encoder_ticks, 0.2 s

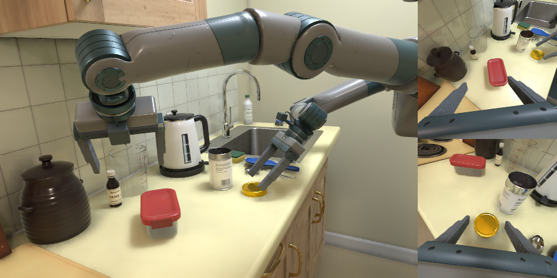R joints 65 -14 -89 100 -155 86 71, 492 333 958, 55 43 -72, 62 -78 0, 103. L joints -62 125 -5 23 20 91 -101, 613 748 1140, 42 -47 -78, -74 -67 1, 119. Torso joints 753. Camera 164 1175 1339, 49 -83 -26, -87 -49 -6
2791,1888,1031,3181,284,3023,2854,103,1347,3465,1991,2314,2276,3081,894,119,753

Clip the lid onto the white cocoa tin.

2775,1887,1012,3154,262,2995,2853,103,1348,3465,1990,2315,2275,3080,894,119,753
